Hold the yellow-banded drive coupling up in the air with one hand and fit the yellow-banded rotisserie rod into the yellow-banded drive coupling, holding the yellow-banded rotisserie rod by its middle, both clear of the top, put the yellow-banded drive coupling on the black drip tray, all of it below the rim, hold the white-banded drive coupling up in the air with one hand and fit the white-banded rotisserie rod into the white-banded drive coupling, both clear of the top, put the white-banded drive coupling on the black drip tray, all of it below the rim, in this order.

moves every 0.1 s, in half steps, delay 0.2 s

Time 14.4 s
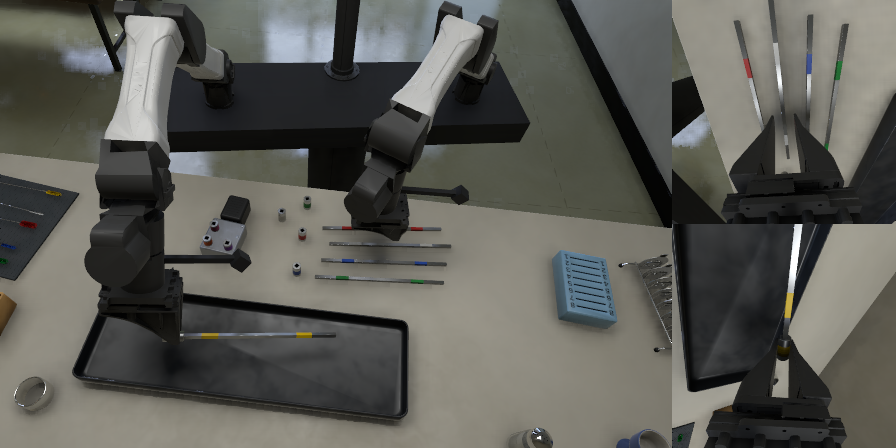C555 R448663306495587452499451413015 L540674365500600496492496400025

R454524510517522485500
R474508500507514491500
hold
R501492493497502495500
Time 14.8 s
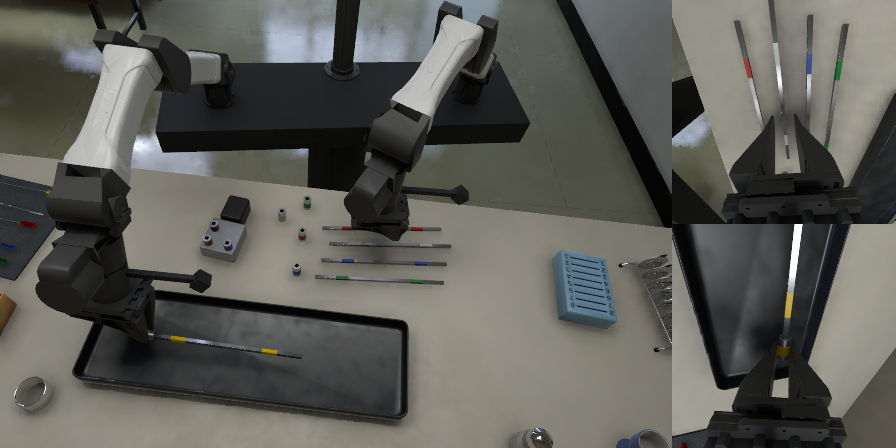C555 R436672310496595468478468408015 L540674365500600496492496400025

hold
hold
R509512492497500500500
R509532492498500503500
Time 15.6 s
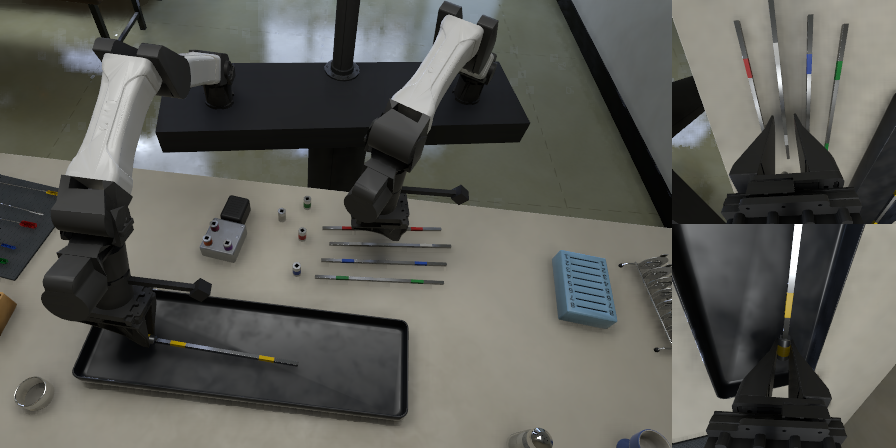C555 R435678310494595469478469408015 L540674365500600496492496400025

R505522494497500500500
R505520497
hold
hold
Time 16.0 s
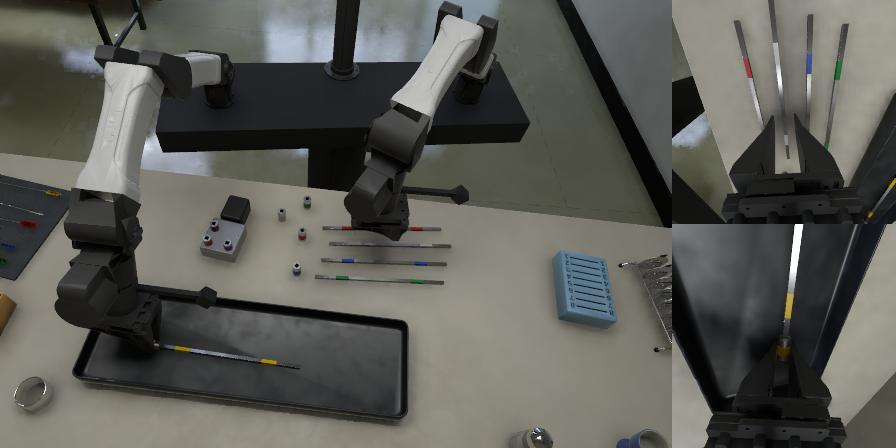C555 R436683309493594468478467408015 L540674365500600496492496400025

hold
R503512502501500498511
hold
R506514505503500500500
hold
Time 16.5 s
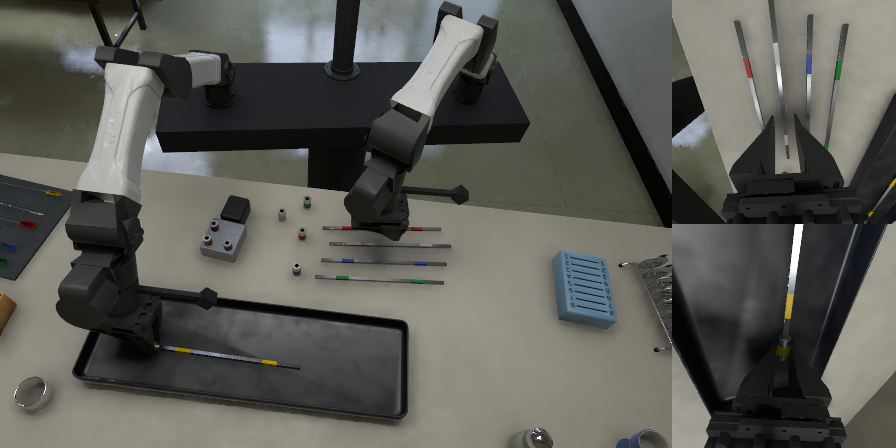C555 R436683309493594467478466409019 L540674365500600496492496400025

R504514511
R504502511
R506486512
R512468514504498498500
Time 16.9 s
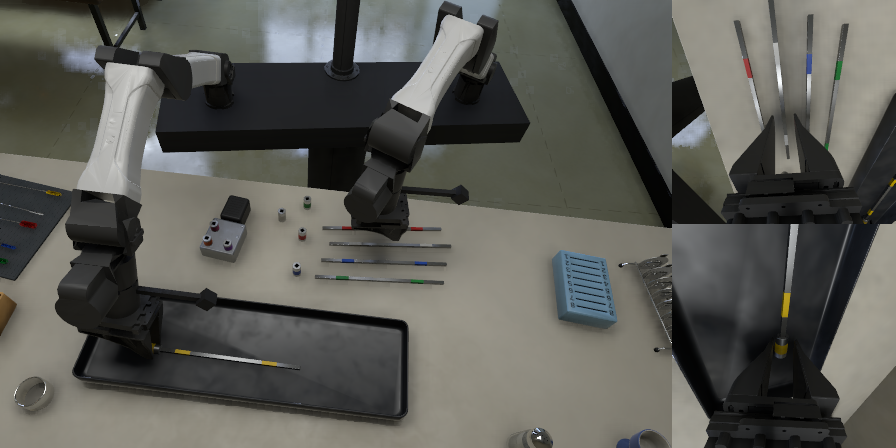C555 R436682308493594466478465409026 L540674365500600496492496400025

R519452518504492498500
R533440526504484498500
R552440541508474499504
R576450559514458498500
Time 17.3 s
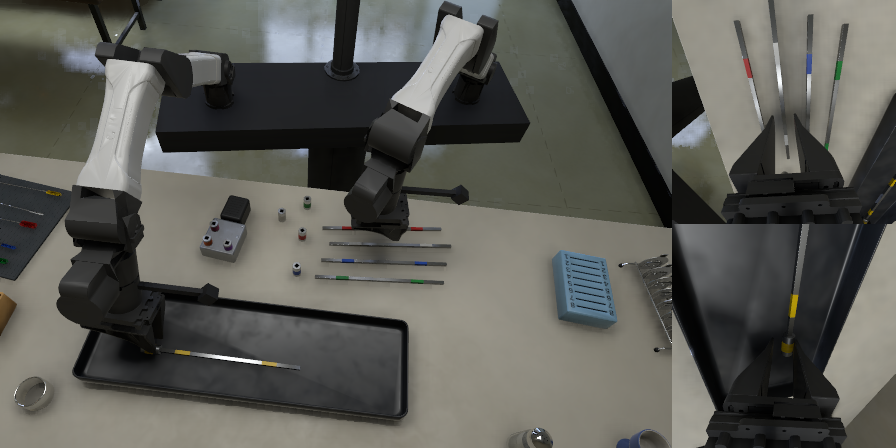C555 R437680311494595469479469407026 L540674365500600496492496400025

R594468578520446498500
R606482601524434496500
R610490619527426495500
R607490630529422492500
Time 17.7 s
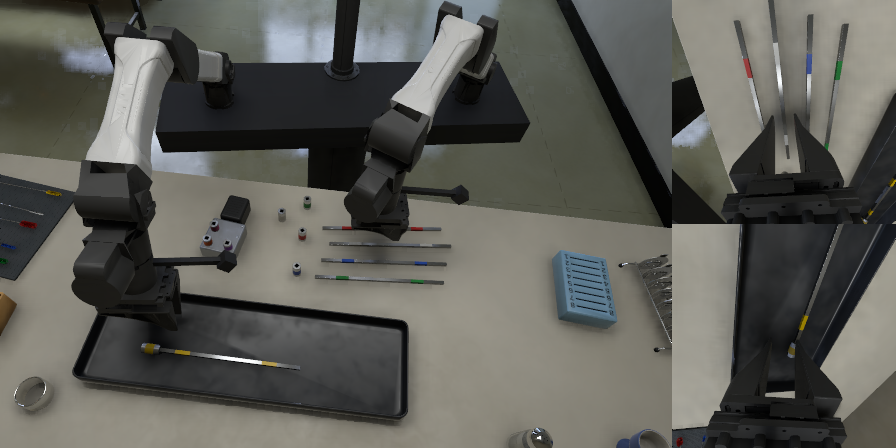C555 R448672319500597475499475403030 L540674365500600496492496400025

R600490632529420489500
R593492637530420488500
R589494643531420486500
R579496649534422483500
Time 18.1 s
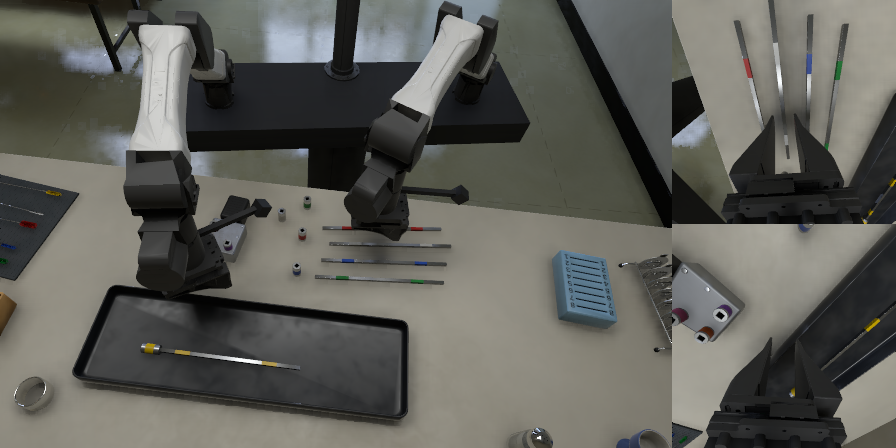C555 R467672339511599495540490409030 L540674365500600496492496400025

R570496647532424482500
R556494633530432481500
R544492616526442483500
R531490587521456486500
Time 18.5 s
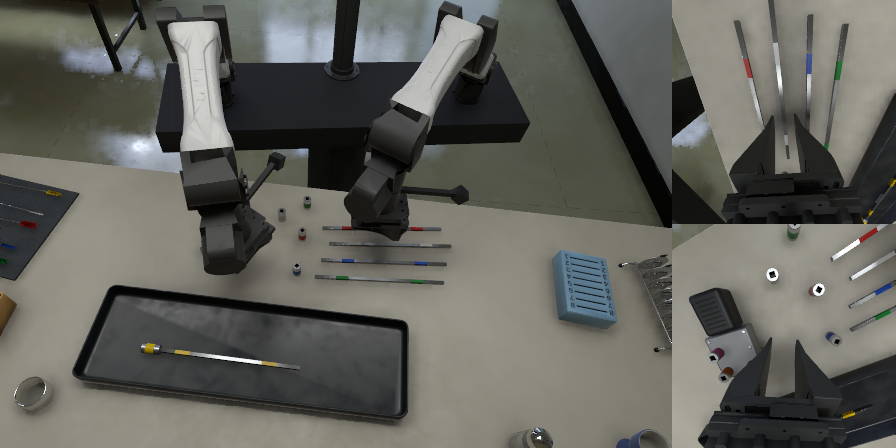C555 R481671364517596521577500436030 L540674365500600496492496400025

R520490559516470490500
R511490534
R506494518
hold
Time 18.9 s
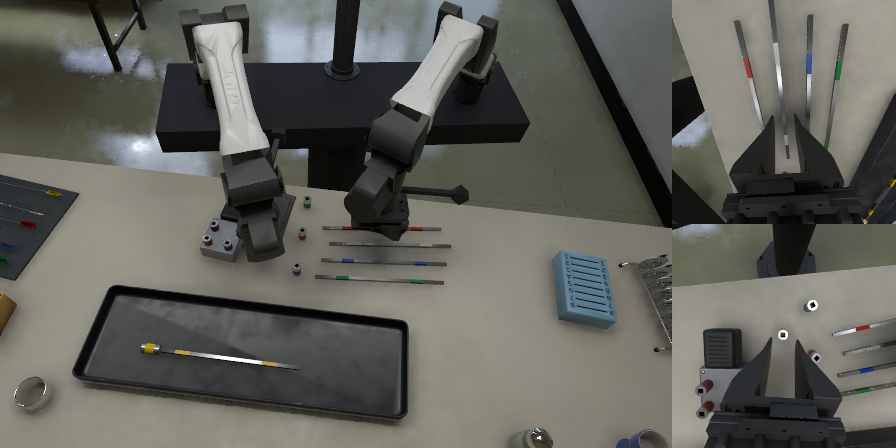C555 R487671380516591538592500460030 L540674365500600496492496400025

R501498506501498498500
R499500504 L499508502
R498518503500496500500 L499524502503502500500
R498536503 L499540504
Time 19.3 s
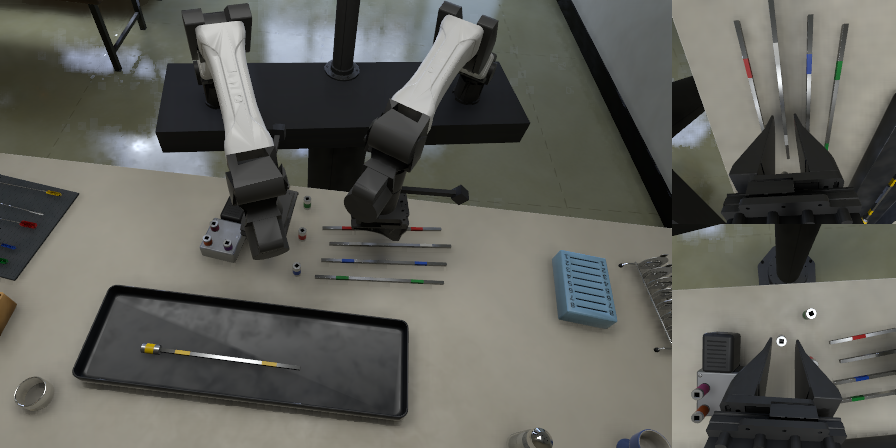C555 R488671381517590540593499463030 L540674365500600496491496400025

R492550501500498503500 L497552508
R492552501 L501554506
R493546502 L500550503
R496536502 L498542503
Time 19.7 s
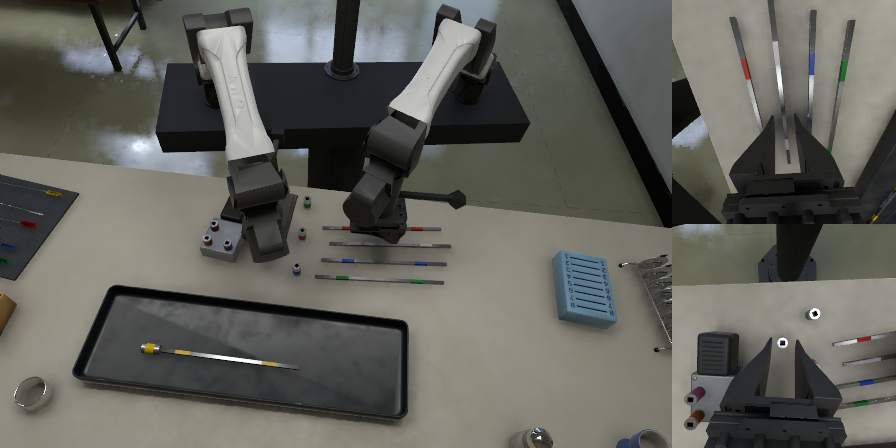C555 R487675381516590540593499464030 L539678365500600496491496400025

R496528502 L498532503
R497520500 L499522502503500500500
R497514500 L500514503
hold
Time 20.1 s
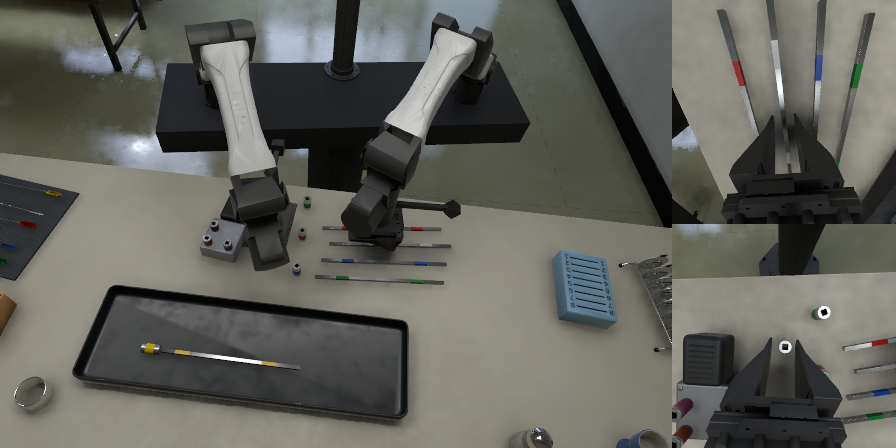C555 R486681381515590540593500464030 L539685365500600496491496400025

hold
R496506502502500501470 L498512503503502500475
hold
hold
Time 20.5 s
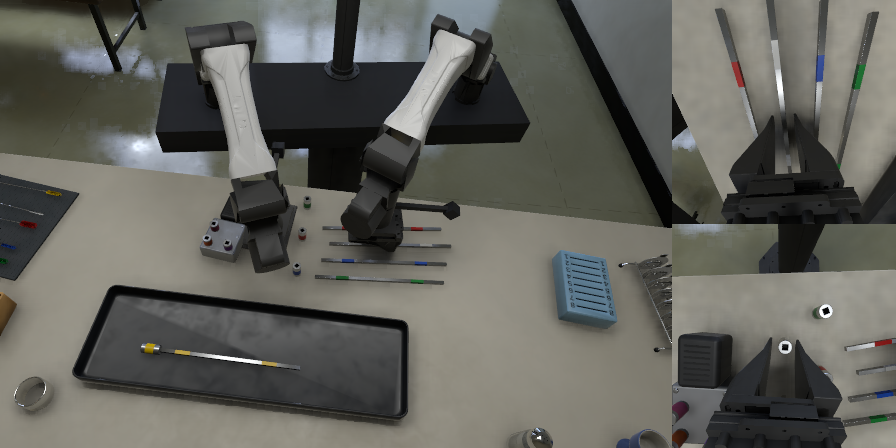C555 R487682381515590540593500464030 L539685365500600497491497400025

hold
hold
L499512504503500500500
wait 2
R499500504483500505500
R504496508461500510500
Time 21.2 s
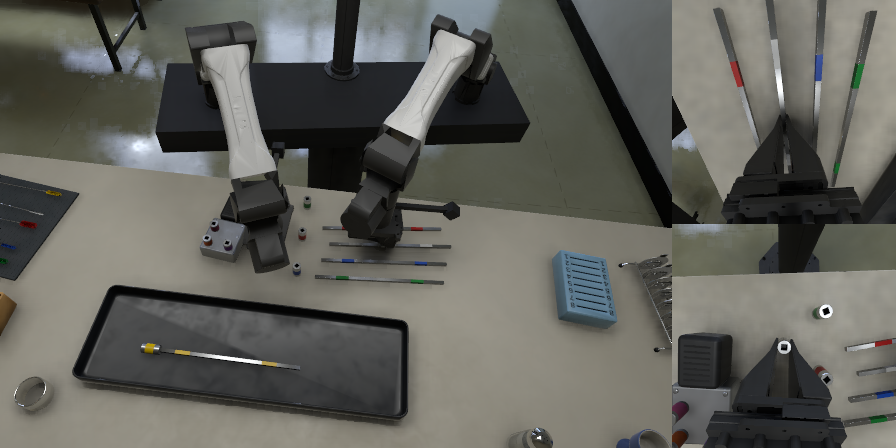C555 R487682381515590540593500464015 L539685365500600496491497400005

R501498511427500519500
R502500514402500525500
R502504514387500528500
R499506514387502528500
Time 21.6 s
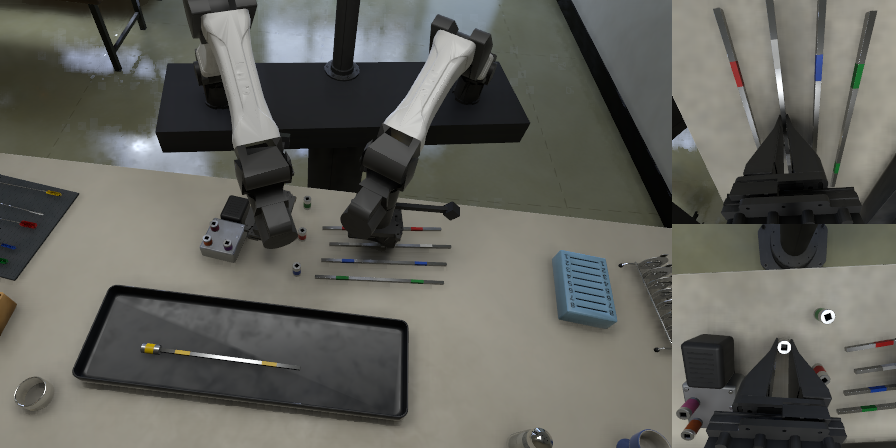C555 R487682383509598515594497465015 L539685365500600497491497400005

R495508513403504523500
R492506514425504518510
R494502508453502511507
hold
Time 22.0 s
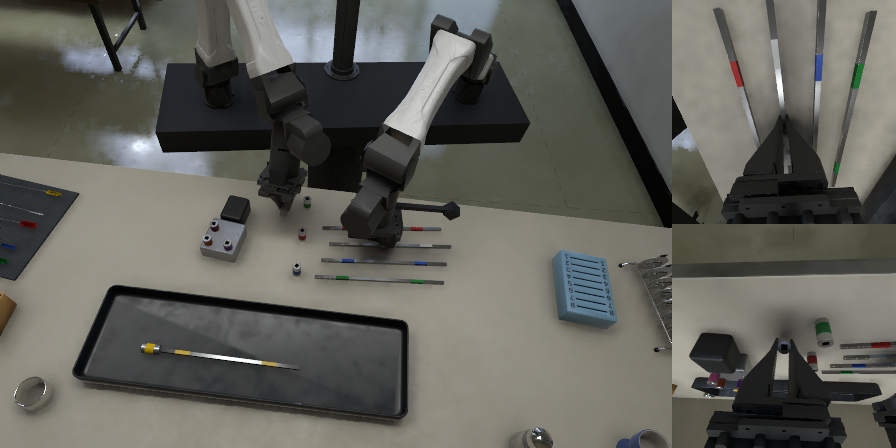C555 R488683385493589455594491468015 L539685365500600497491497400005

hold
R499498502500502500500
R497504500521500496500
R498508499546500490500
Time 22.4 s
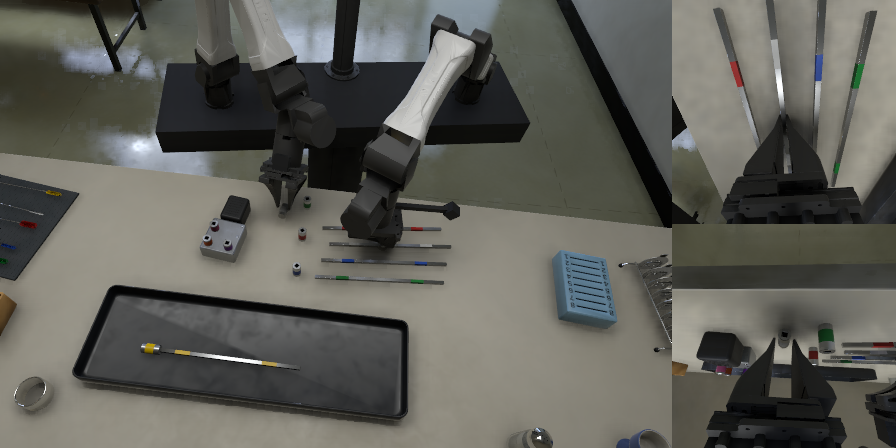C555 R487683385490581443595490469022 L539685365500600497491497400005

R501510493569500483500
R500510490581500477500
R499508494578500478500
R498506496565500482500
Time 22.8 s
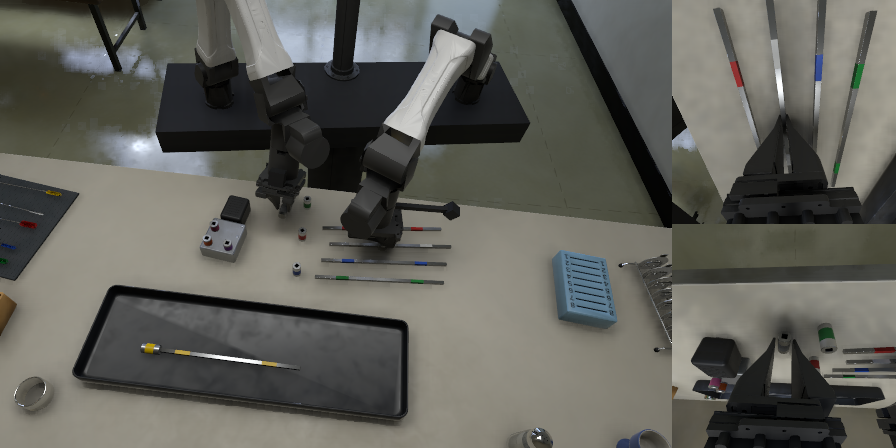C555 R487685385495594467594493467022 L539685365500600497491497400005

R497504500541500489500
R498502499522500494478
hold
hold
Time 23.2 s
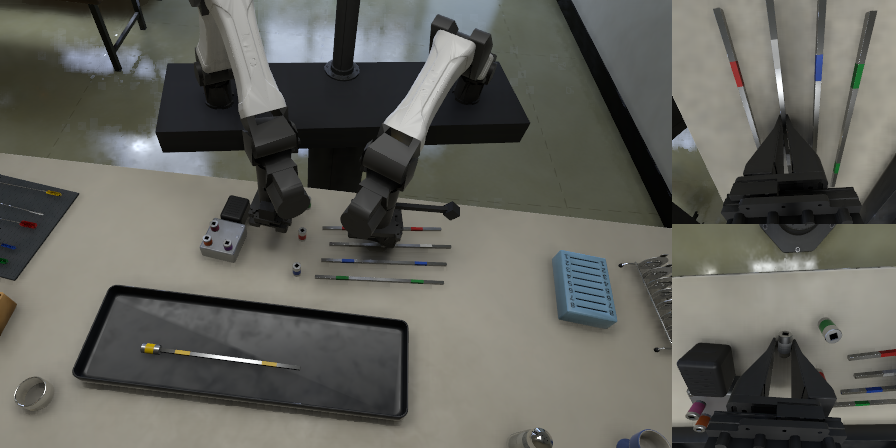C555 R487686384505600501594495465021 L539685365500600497491497400005

hold
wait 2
R502488497500500500500 L499494502500500500500
R504474495498500499500 L497476500
R503454492496498499500 L501456498
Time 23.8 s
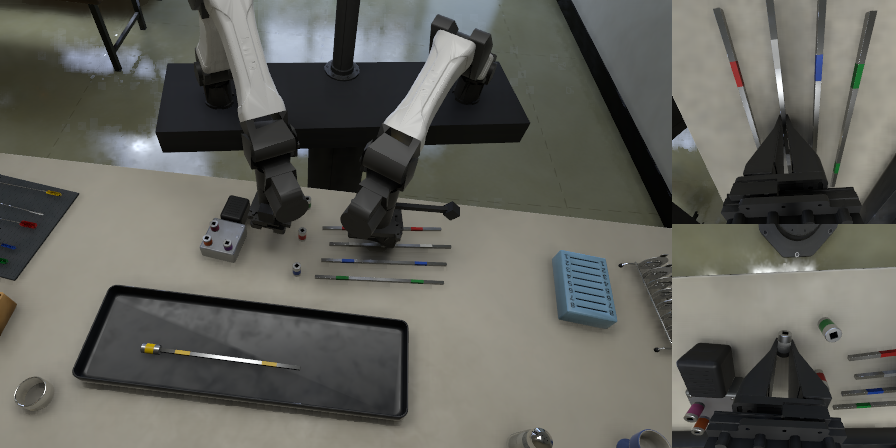C555 R487686384506600502594496465015 L539685365500600497491497400005

R507440491490496500500 L507436498499498502500
R519434479478494498500 L514426508500496503500
R533436470464488494500 L527422521502494501500
R553444455448484492500 L546426536503490502500
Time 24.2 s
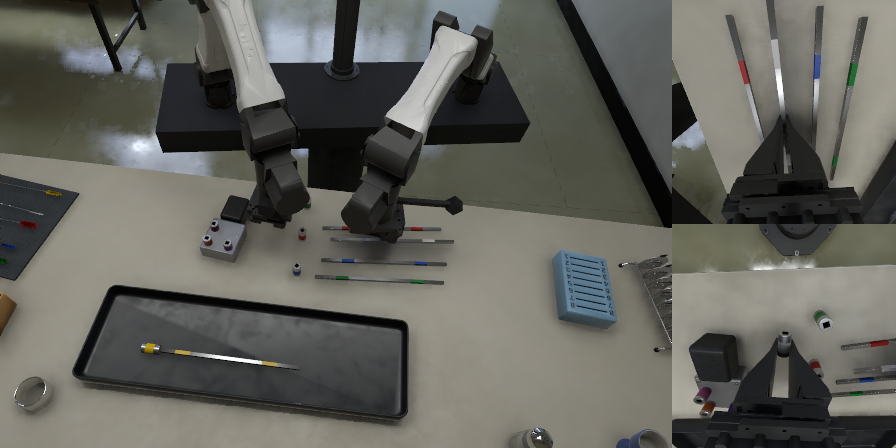C555 R488679383505600500594495466015 L540680366501600498491498400005

R568450442434482487500 L560442553506488502500
R583450440425482482500 L574462574509488502500
R590440444420482478500 L579478587510488503500
R598420453419484474500 L573484588506486505500
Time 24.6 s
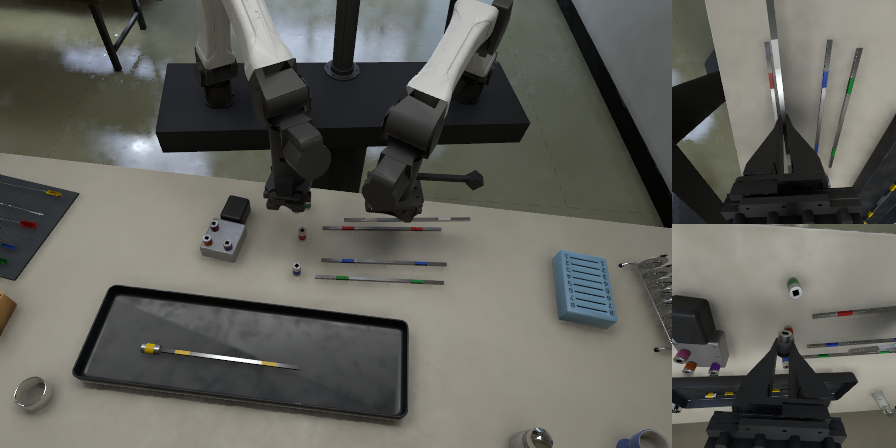C555 R497670376512595470596481478015 L548669372500600501496501400005

R601400462417488470500 L561480578500486510500
R598380478420492463500 L539466554487486520500
R592366493422494457500 L519450530475486529500
R579354509427496453500 L500430503462486539500
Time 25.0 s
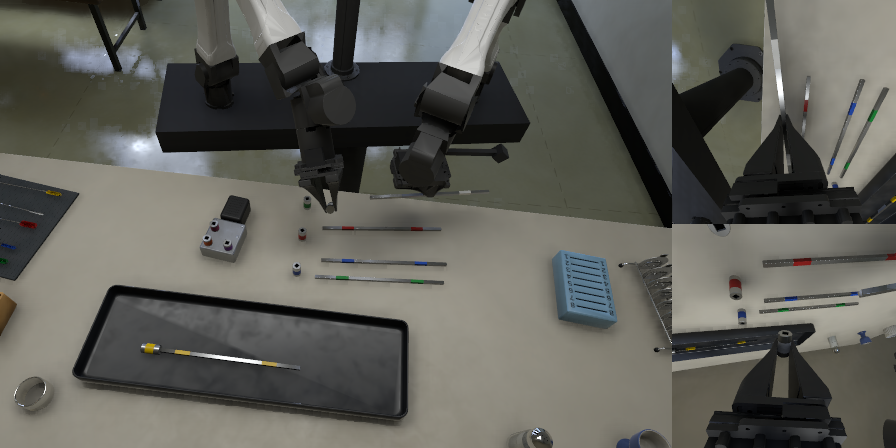C555 R513658368528569433593462500015 L560667386496600504504504400005

R567346522431498449500 L485414486453486544500
R549342538438500446500 L482400478447488548500
R535344550443502443500 L479392478446490546500
R517358556452502445500 L482394484451494543500
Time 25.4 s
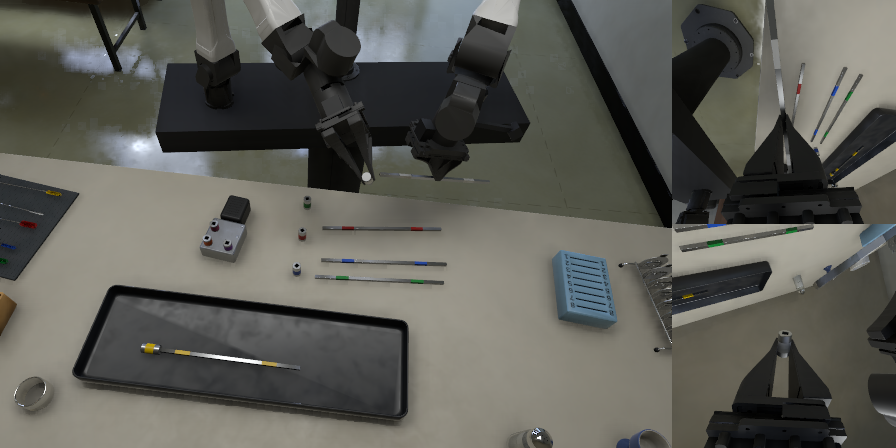C555 R526635369543527414580443522015 L560655386475595481513484402005

R504378554463502450500 L486406489456496537500
R492410542474502462500 L491428495468498528500
R489436530481502472500 L494448498477500520500
R491460518 L496468499485500513500
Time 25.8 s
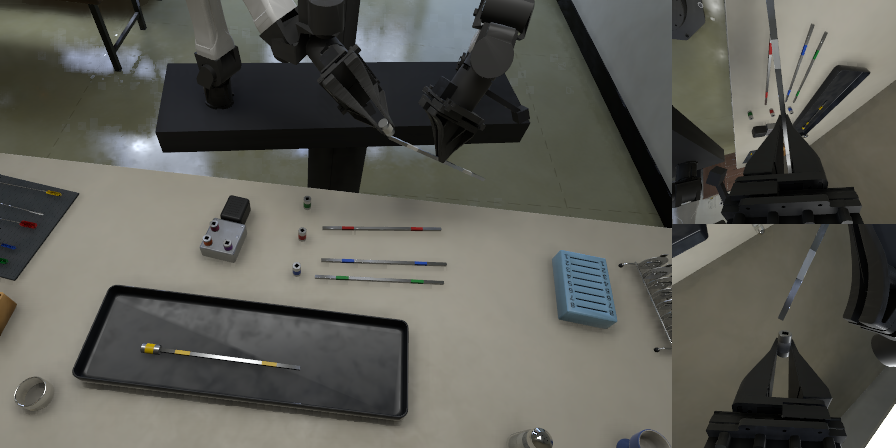C555 R530614378544491411561430537015 L557639384456578456523462410005

L497480498
hold
R498488503497500495500
hold
